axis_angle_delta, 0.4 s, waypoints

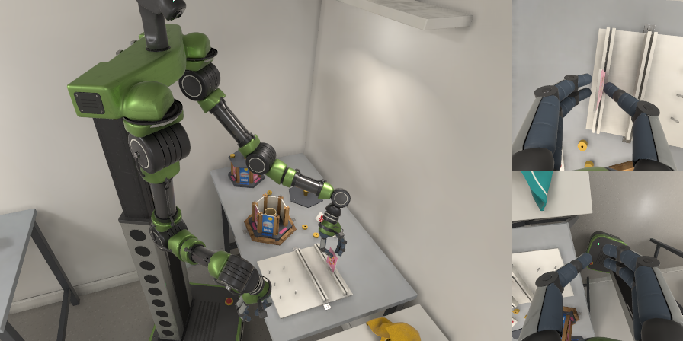R 343 -369 1056, -10 -4 -99, -90 -42 11, 16, tips 0 -17 145, 12 16 146, -12 16 147. L 640 -30 966, 28 -28 -92, -88 -46 -13, 17, tips 0 17 145, 12 -17 146, -12 -16 147. Base. Camera 400 -908 2020, -7 80 -60, 100 10 1

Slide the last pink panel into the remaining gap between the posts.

right position: -0.1 0.0 0.0; rotation: -0.23 -0.97 -0.02 0.1; gripper: 1.6; thumb: 0.0 0.0 0.0; index: 0.0 0.0 0.0; middle: 0.0 0.0 0.0
left position: -0.1 0.0 -0.6; rotation: -0.17 0.88 -0.45 0.6; gripper: 0.3; thumb: 0.0 -0.8 0.0; index: 0.0 0.6 0.0; middle: 0.0 0.8 0.0
base: 0.0 0.0 0.0
